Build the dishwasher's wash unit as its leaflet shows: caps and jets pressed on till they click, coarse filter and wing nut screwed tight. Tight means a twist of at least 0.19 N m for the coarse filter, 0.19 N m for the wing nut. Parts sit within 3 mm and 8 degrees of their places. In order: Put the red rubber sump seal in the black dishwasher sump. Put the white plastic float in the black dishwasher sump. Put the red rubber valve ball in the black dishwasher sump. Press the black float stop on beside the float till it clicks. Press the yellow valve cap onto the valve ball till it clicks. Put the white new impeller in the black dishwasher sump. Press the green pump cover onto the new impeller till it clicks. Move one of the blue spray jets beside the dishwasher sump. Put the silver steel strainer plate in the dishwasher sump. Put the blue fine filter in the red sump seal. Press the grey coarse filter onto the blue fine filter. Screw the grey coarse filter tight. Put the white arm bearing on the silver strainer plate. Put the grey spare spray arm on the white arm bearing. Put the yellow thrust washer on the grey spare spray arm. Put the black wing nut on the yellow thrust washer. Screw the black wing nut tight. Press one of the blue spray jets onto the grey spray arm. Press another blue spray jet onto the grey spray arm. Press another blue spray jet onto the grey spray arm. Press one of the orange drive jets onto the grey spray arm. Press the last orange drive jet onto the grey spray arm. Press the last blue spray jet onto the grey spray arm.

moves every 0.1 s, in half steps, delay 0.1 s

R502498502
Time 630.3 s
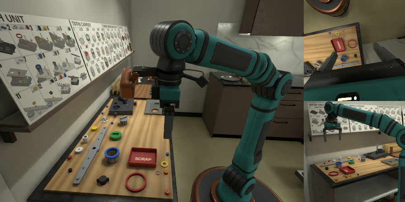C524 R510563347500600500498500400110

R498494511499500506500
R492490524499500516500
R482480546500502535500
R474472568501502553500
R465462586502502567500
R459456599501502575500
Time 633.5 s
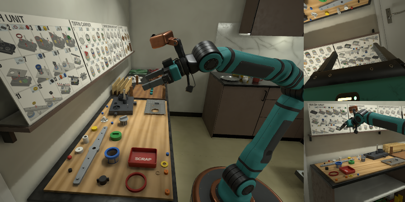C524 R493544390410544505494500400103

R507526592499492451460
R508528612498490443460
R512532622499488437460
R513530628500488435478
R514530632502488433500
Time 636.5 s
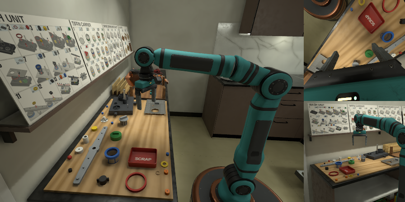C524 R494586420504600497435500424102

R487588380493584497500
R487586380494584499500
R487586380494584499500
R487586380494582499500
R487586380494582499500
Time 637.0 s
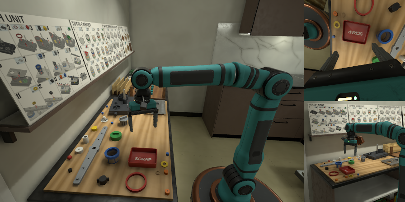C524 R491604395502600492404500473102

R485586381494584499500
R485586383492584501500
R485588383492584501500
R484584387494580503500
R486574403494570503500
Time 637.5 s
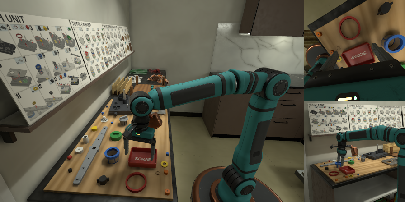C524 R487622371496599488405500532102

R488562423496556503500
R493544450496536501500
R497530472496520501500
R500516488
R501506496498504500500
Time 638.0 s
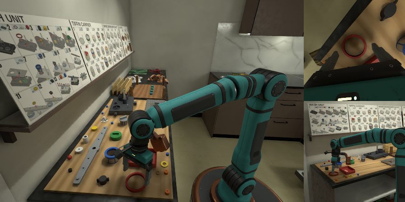C524 R485634359491599488420500560102

R500502500
hold
hold
hold
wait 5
R504506501
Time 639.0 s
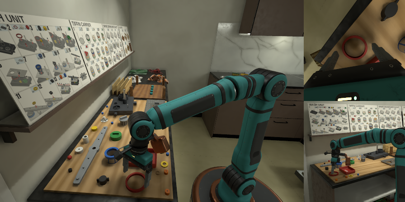C524 R485634358491599488420500561102

R507516503
R506526501
R504530501
R502526502
R502520502
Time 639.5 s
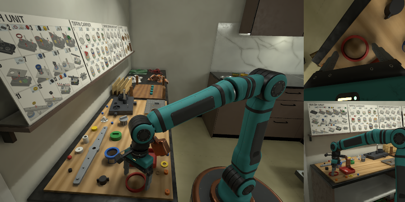C524 R485639358491599488420500561102

R502512502
R502508502
hold
R502502502500500500474
hold
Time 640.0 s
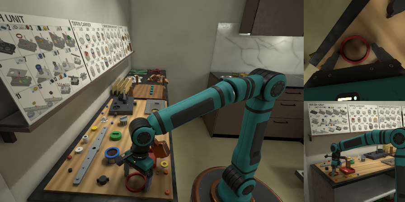C524 R485641358491599488420500561101

R502500500500500500500
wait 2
R502490500
R502476500
R502454502
R502440502
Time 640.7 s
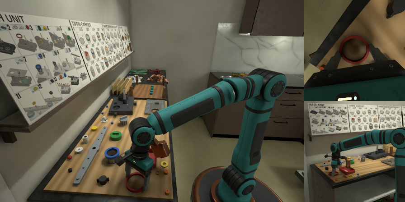C524 R485640358491599488420500561084

R502438502
R500444502
R502462502
hold
R502492500
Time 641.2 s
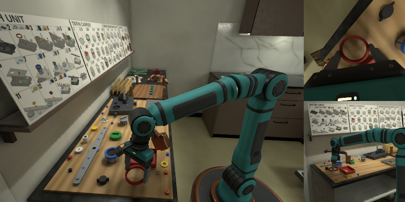C524 R485629358491599488420500561084

hold
hold
hold
R500494522
R496490545500502500500
R490482581500504500500
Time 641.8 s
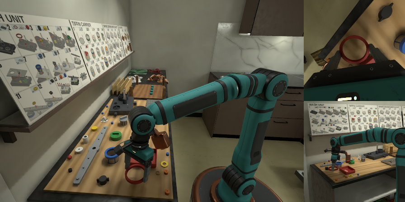C524 R485629359491599488420500561084

R487476608500506500500
R485472629500506500500
R485472641502506500500
R484472645502506502500
R484472647502508502500
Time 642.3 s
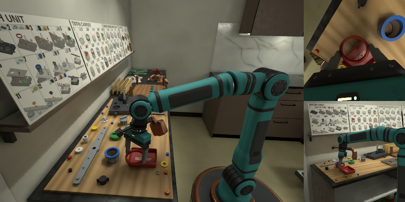C524 R483625379491599488422501563084

R484470647
R484472647502508500500
R484474647
R484476647502508500500
R484476647
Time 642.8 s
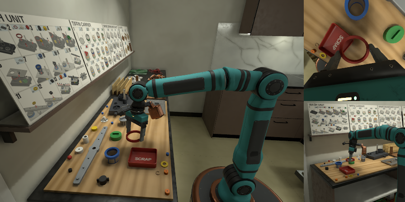C524 R479620409490599488425501566084

R484478647502506500500
R484480647504506499500
R484482647504508499500
R484482647
R482484648502506500500
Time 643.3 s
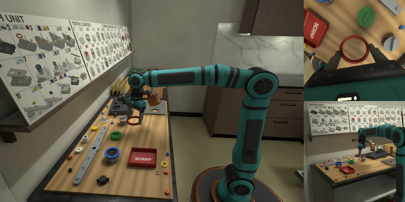C524 R476616436490599489428500569084

R484486649502506500500
R484488649502508500500
R484488649
R484490647502506500500
R484492647504506499500
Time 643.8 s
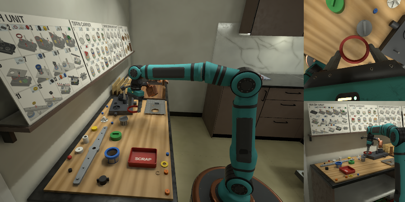C524 R473613469490599490431500573084

R484494647504506499500
R482496648504506499500
R484496647502506500500
R482498646502506500500
R482498646502506500500
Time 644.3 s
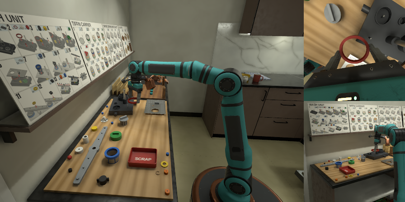C524 R469613499491599492434500575084

R480500646502506498500
R475502643502506498500
R463504635502506500500
R449506621502508502500
R424506599501508504500
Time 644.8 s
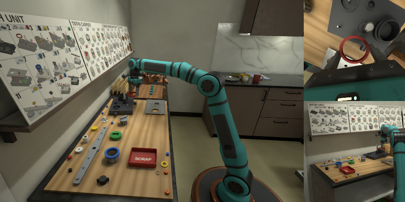C524 R465613526492599492437501577084

R404506578499508504500
R398508555497508505500
R409510535497506505500
R436510518
R463508507
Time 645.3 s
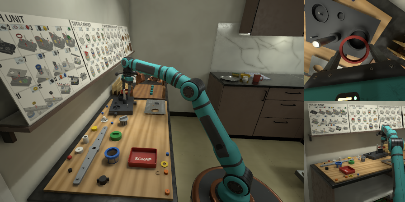C524 R447615545489599492441500581084

R482506501
hold
R498500498
hold
hold
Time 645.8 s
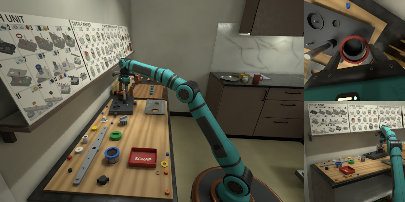C524 R442617546488599491442500581084

hold
hold
hold
R503496495
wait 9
R501510494
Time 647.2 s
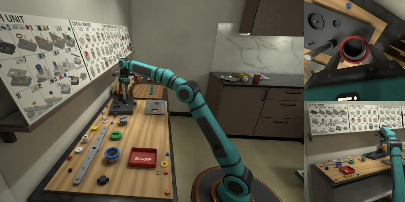C524 R442617546488599491442500581084

R501522492500502502500
R501526492
R503522493
R501518496500500500500
R502516498
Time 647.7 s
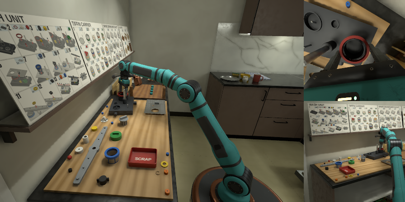C524 R442621545487599491443500582084

R502516498
R502514498
hold
hold
hold
R502506500500500500514
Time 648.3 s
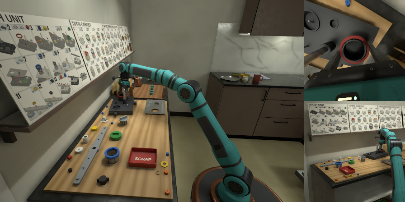C524 R442624545487599491442500582084

R502506500500500500511
hold
R504494497
R504490497
R504478497
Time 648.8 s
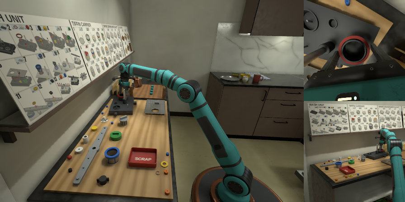C524 R442625545488599491442500582095

R505460495
R516442489500498500500
R529432481500496500460
R541432470500494500460
R547434459500496500461
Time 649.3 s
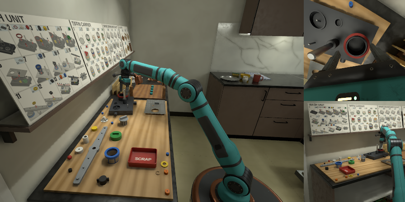C524 R444616543488599491441500581080

R548430439500498502500
R542424419498500502500
R529424403499504504500
R511432392497506505500
R497452383495508505500
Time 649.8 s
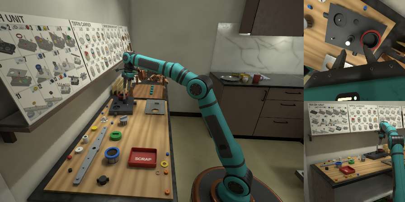C524 R452602529486599491441499581052

R489474372495510505500
R486496364495510507500
R483510359495510507500
R480520357495510507500
R478526358495510507500
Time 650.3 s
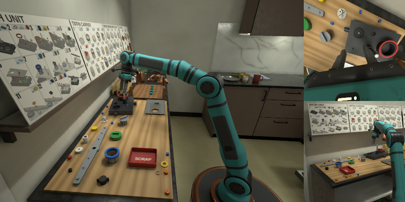C524 R449600503481598489447500585052

R479530360495510507500
R477530360495510507500
R475532360496510509500
R471534361496510509500
R471534361496510509500
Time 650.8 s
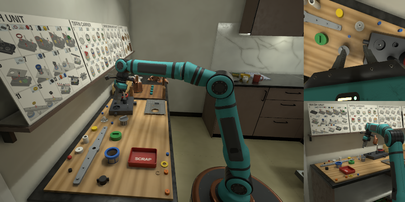C524 R443606475476596488453500588052

R467536364495508507500
R465536364495508507500
R459536365495508507500
R453536366497508507500
R448532369497508505500
